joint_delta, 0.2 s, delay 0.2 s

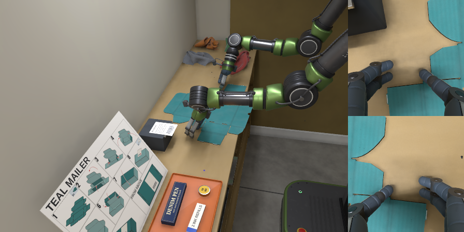R joints 9 17 75 39 -87 69, 632 -242 879, 31 -5 -95, 7 -100 7, 44, tips 0 -31 145, 12 30 146, -12 30 146. L joints 2 27 60 39 -86 62, 678 171 880, 31 -2 -95, -28 -96 -7, 45, tips 0 32 145, 12 -30 147, -12 -30 147. Torso joints 725. Base. Camera 388 1133 1674, 30 -76 -58, -95 -30 -10

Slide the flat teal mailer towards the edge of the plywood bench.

R490475533499487500501t500499501i500500500m500500500 L509454571499482518499t500500501i500500500m500500500 B500500500
